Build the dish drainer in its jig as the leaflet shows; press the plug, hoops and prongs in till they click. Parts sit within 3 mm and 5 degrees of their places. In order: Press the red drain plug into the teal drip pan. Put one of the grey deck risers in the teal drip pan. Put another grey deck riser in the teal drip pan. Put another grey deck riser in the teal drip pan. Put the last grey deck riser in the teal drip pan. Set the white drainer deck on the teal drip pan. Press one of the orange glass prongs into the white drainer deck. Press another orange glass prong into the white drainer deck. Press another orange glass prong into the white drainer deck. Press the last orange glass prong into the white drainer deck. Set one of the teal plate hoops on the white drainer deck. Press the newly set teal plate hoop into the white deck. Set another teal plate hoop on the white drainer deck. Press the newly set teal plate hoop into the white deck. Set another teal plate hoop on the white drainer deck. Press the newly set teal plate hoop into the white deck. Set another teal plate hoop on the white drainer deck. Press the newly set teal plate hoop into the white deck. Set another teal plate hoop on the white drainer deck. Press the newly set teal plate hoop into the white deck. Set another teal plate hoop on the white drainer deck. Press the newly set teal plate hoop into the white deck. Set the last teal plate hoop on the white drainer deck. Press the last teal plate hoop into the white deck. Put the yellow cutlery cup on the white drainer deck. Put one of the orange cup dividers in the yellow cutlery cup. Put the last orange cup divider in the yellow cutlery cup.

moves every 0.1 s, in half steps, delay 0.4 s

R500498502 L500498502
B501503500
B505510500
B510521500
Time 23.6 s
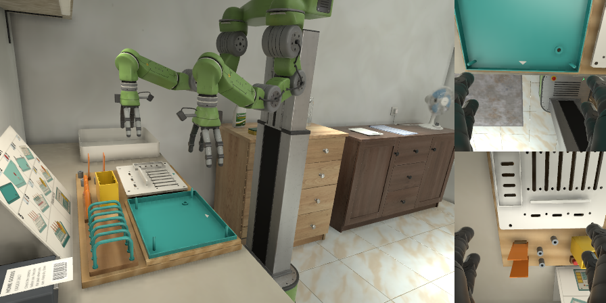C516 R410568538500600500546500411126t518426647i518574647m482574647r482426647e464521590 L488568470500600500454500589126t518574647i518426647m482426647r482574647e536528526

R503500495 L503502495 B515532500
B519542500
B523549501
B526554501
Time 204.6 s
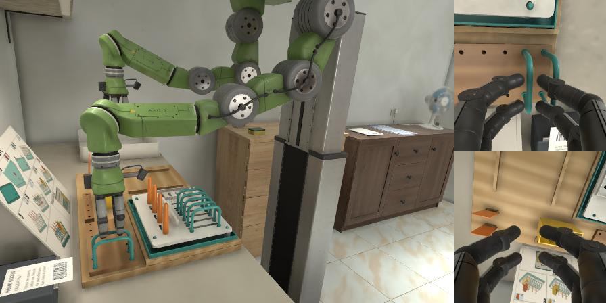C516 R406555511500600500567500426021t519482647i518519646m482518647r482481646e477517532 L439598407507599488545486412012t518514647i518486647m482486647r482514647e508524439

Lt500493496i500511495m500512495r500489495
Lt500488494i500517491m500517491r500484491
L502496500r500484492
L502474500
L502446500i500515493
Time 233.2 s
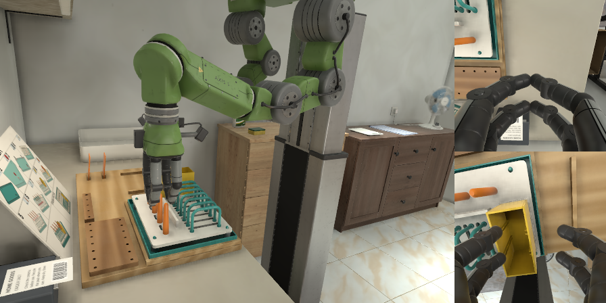C516 R452578490500600498474502597055t519464647i518536646m482537647r482464646e510524540 L473565385500600500545500411000t519506646i518493646m482494646r482507646e531520433

R435502546500540502500t500504499i500495499m500494499r500505499
R435502546498540502500t500502500i500499500m500498500r500501500
R433500547498540502500t500501500i500499500m500498500r500501500 Lr500496498
R433500547500540502500t500506499i500492498m500492498r500508498
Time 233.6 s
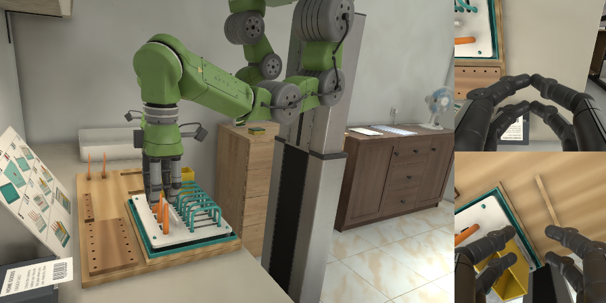C516 R438579499501600497502503600025t519480647i518521647m482522647r482479647e504525538 L473565385500600500545500411000t519506646i518493646m482494646r482507646e531520433

R433500547500538502500t500501500i500499500m500498500r500501500
R435500546498538502500t500502499i500497499m500496499r500503499
R435500546498540502500t500498501i500502501m500502501r500498501
R435500546498540502500i500501501r500499501 Lr500497499
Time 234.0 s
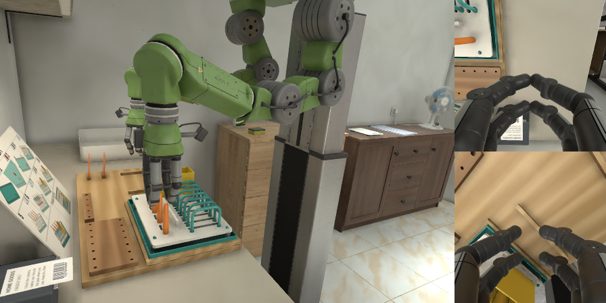C516 R425580507499600496528504596019t519483647i518518646m482518647r482482646e498526537 L473565385500600500545500411000t519506646i518493646m482494646r482507646e531520433

R435500546501540504500
R435502546501540504500
R435502546501540504500
R435502544498538502500
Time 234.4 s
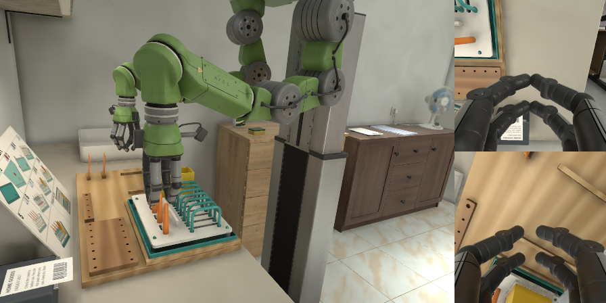C516 R411580517498600495554505584012t519486646i518515646m482514646r482485646e487526537 L473565386500600500545500411000t519506646i518493646m482494646r482506646e531520433

R437506544498538502500
R442514541501534504500
R464528525501522504500
R486538511501510504500
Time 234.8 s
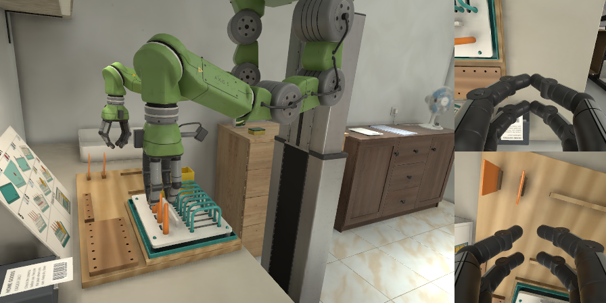C516 R395581527496600496578506563015t519484647i518516647m482515647r482484647e473524539 L473565386500600500545500411000t519506646i518493646m482494646r482507646e531520433

R500528502
R504510499500500502500
hold
hold
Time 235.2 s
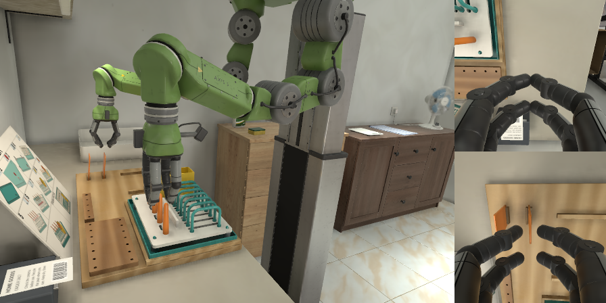C516 R385585534494600497589507546015t519484647i518516647m482515647r482484647e466524540 L473565386500600500545500411000t519506646i518493646m482494646r482507646e532520433

hold
hold
R504512499498500502500e504494501
R504526499497500505500
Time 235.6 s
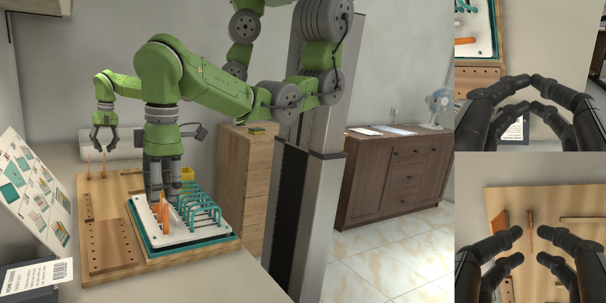C516 R385588534493600497589507545015t519484647i518516647m482515647r482484647e466525540 L473564386500600500545500411000t519506646i518493646m482494646r482507646e532520433

R504532501
R502528502t500504500i500497500m500497500r500503500
R500518500t500506500i500495500m500495500r500505500
R500510500t500506500i500495500m500495500r500505500
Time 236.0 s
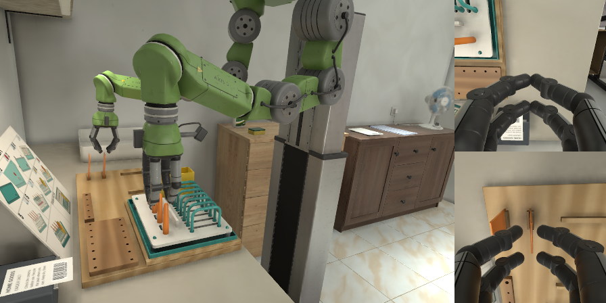C516 R385590534493600496589508545015t519484647i518516647m482515647r482484647e467525540 L473564386500600500545500411000t519506646i518493646m482494646r482507646e532520433

Rt500506500i500495500m500495500r500505500
Rt500506500i500495500m500495500r500505500
Ri500495500m500495500r500505500 Lt500498499
Rt500501499i500495500m500499500r500505500
